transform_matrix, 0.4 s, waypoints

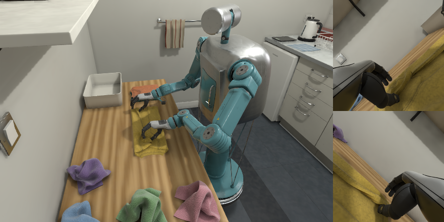R 538 -175 31, 55 0 -84, 84 -1 55, 36, tips 15 21 124, 21 73 125, 4 71 125. L 502 123 37, 54 -1 -84, -84 0 -54, 37, tips 15 -20 125, 21 -74 125, 4 -71 125. Base. Camera 584 962 772, -18 -81 -56, -98 21 0
right matrix: 0.004 0.837 0.548 0.538 1.000 -0.006 0.002 -0.175 0.004 0.548 -0.837 0.031; gripper: 0.036; thumb: 0.015 0.021 0.124; index: 0.021 0.073 0.125; middle: 0.004 0.071 0.125
left matrix: -0.007 -0.841 0.542 0.502 -1.000 0.005 -0.005 0.123 0.002 -0.542 -0.841 0.037; gripper: 0.037; thumb: 0.015 -0.020 0.125; index: 0.021 -0.074 0.125; middle: 0.004 -0.071 0.125
base: 0.000 0.000 0.000

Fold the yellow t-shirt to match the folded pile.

right matrix: 0.004 0.836 0.548 0.537 1.000 -0.006 0.002 -0.174 0.005 0.548 -0.836 0.034; gripper: 0.040; thumb: 0.015 0.020 0.124; index: 0.021 0.075 0.125; middle: 0.004 0.075 0.125
left matrix: -0.007 -0.837 0.547 0.500 -1.000 0.004 -0.006 0.122 0.003 -0.547 -0.837 0.038; gripper: 0.040; thumb: 0.015 -0.019 0.124; index: 0.021 -0.075 0.125; middle: 0.004 -0.074 0.125
